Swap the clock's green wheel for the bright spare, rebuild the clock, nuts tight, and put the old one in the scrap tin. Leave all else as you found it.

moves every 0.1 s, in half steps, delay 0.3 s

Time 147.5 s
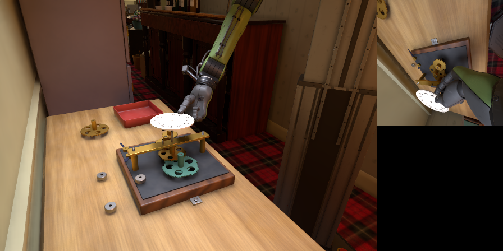C527 R494567408461485409494599486000t515542624i523553625m506553625r490542556e549496490

R503492510502496500500
R505488527504494501500
R508488547506490499500
R512490562508488497500
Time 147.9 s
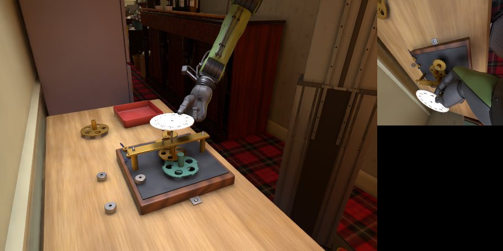C527 R494567408461485409494599486000t515542624i523553625m506553625r490542556e549496490

R518502579512488498500
R525518588514492498500
R529534590516498498500
R532542585516504498500
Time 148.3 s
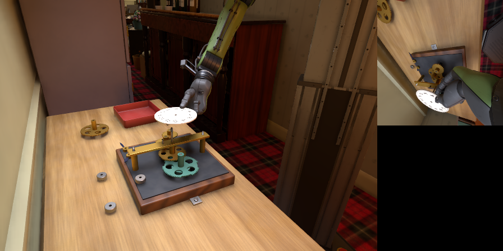C527 R495565416466489406496599490000t515542624i523553625m506553625r490542556e545489497

R531546574514508498500
R526546562510510497500
R521548537506514499500
R516552514504516499500
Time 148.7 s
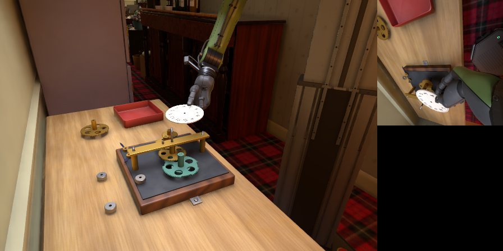C527 R501572434469501405498600502000t515542624i523553625m506553625r490542556e547483502

R511546495506516499500
R507534491508514497500
R503524490508510497500
R503520492509510495500
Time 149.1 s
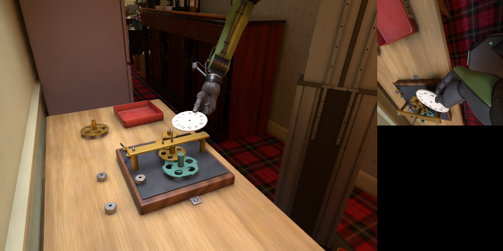C527 R505582443461507408500600507000t515542624i523553625m506553625r490542556e554488500

R503518492509510495500
R505518493506508497500
R505516495504506499500
R502514496502504498500t507545468i494474485r500501499
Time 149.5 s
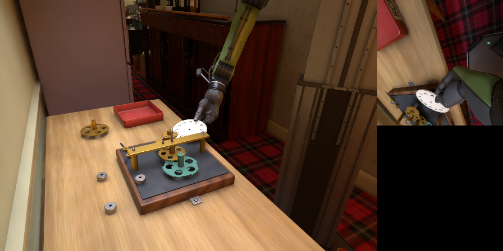C527 R506588442453513412503599513000t515542624i523553625m506553625r490542556e557492497

R500508500
R500504500
hold
hold
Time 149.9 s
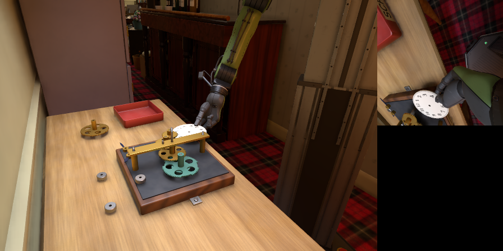C527 R506592440450517415506599516000t515543623i523554625m506553625r490543556e559495495

R500498500t503526488i497486494m499487493
Rt500499500i500499500m500499500
Rt500498500i500501500m500501500
R500498500t499498499i499503499m499502499
Rt500498499i500504499m499503499
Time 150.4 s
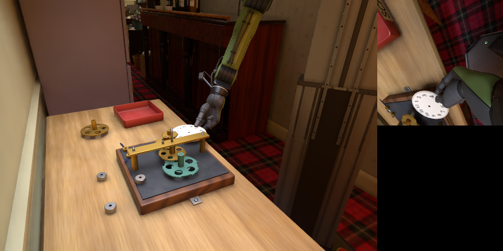C527 R506592440449517415506599516000t515542624i524554625m506553625r490543555e559495494

Rt500493500i500507500m500507500r500499503
Ri500507501m500507500r500499505
Ri499503500m500505500r500499505
Ri499500500m500501500r500499505
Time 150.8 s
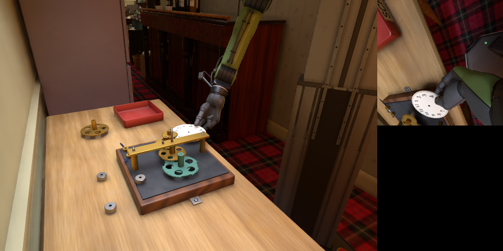C527 R506592441450517415506599516002t515539623i524557625m506556625r490543555e559495495

Rm500499500r500499505
R502500502t500494500i500504500m500504500r500499505
R507500511t500486501i500513500m500513500r500499503
R513498522502496500500t500486500i500514500m500514500r500499502
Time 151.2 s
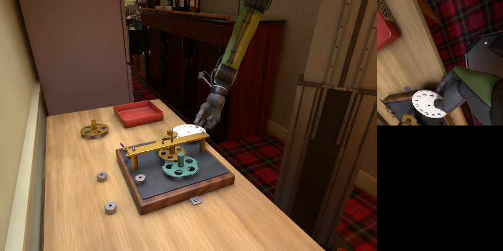C527 R506592441450517415506599516015t515533624i524562625m506563625r490542561e559495495

R515488526502494500500t500490500
R511476524500492500500
R506456517500486500500
R502442512498482500500
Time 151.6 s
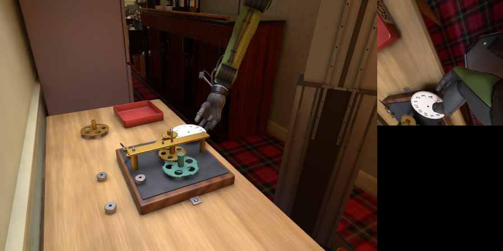C527 R507592443450517415506598517035t515522624i523572625m506572625r490541566e559494496

R499444506497490494500
R498456500494504485500
R497472492489522472500
R494482487488538464500
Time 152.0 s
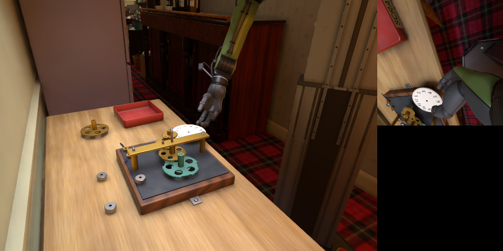C527 R509584446458518411505598517043t515518624i523576625m506576625r490540566e556486503

R492488483487550458500
R490486481489554456500
R490486481489556456500
R488486480491558457500
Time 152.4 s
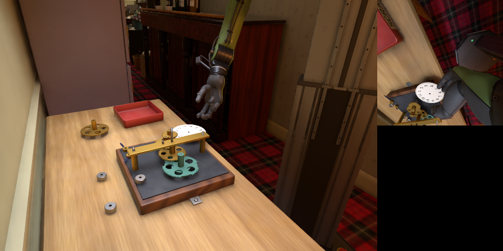C527 R508577445451520416524597509044t515518624i523576625m506576625r490540566e551479507

R488486480493562459500
R489486478495564463500
R489486476494566467500
R489486478494566471500
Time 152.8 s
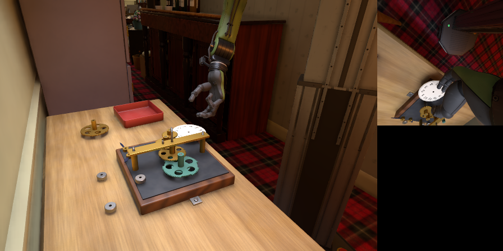C527 R505575442430534438552584487044t515518624i523576625m506576625r490540566e547476508

R487488478493568475500
R486488480493568477500
R486490480490570481500
R486490480488570482500
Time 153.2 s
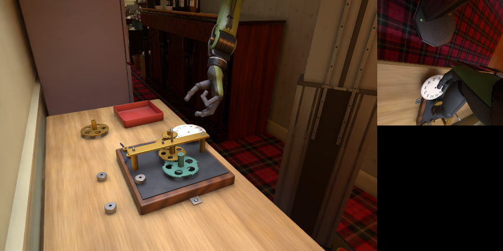C527 R503573439419552472559569458044t515518624i523576625m506576625r490540566e543476506

R486490480488572484500
R484490482488572486500
R482492482485572488500
R482492482485570490500
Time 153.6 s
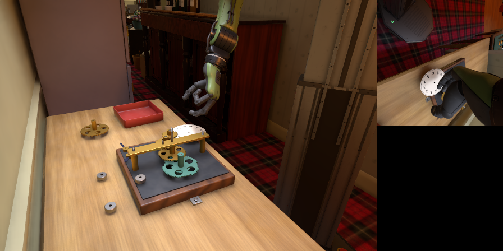C527 R500571437423563508540558429044t515518624i523576625m506576625r490540566e542480503

R482492484485570492500
R482492484485570494500
R482492486484572496500
R481492488484572498500
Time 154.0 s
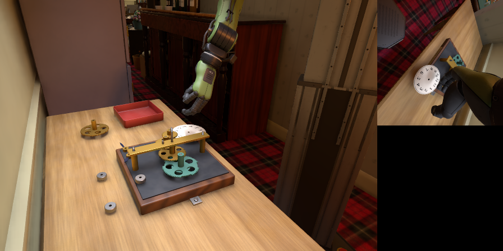C527 R497570434441571537503548412044t515518624i523576625m506576625r490540566e541486498

R479492487484570500500
R479492487482570502500
R481492490481570504500
R481492492483570506500
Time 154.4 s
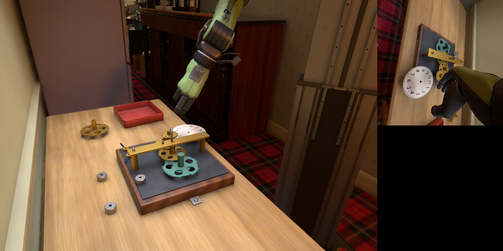C527 R495569432467578553460539417044t515518624i523576625m506576625r490540566e539491491

R483492492483570506500
R483492492483570508500
R483492494483570510500
R483494494482570512500
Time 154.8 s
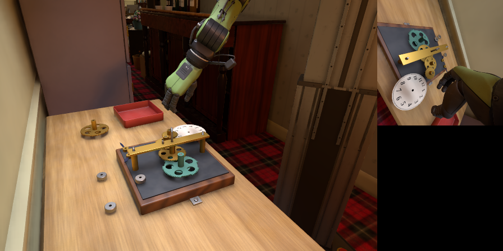C527 R492568430492585553423528443044t515518624i523576625m506576625r490540566e537495485

R484494496482570514500
R486494496482570514500
R487494494484568516500
R487494494484568518500
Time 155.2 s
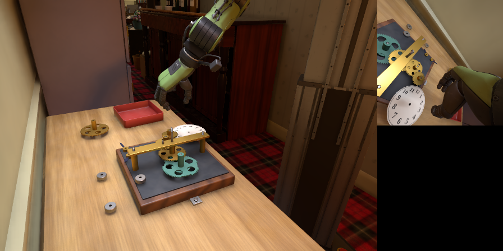C527 R489567428510591540403518485044t515518624i523576625m506576625r490540566e535498479

R486494496483568520500
R488496496485568520500
R491498495485568520500
R493498493485568522500
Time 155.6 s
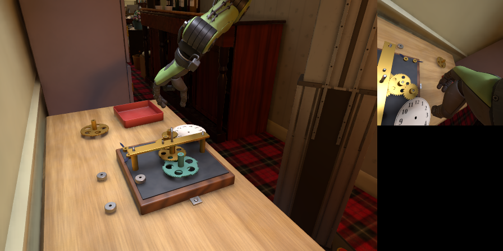C527 R487566426515596522405508531044t515518624i523576625m506576625r490540566e534500474

R491496493487566525500
R491498495487564525500
R495498495489556523500
R497500496492546519500
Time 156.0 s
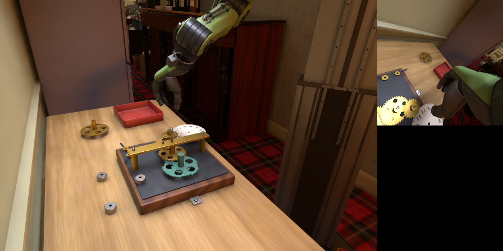C527 R484566424507600505431501572044t515518624i523576625m506576625r490540566e533503468

R497498496494534515500
R498500498497524510500
R498500498497514506500
hold
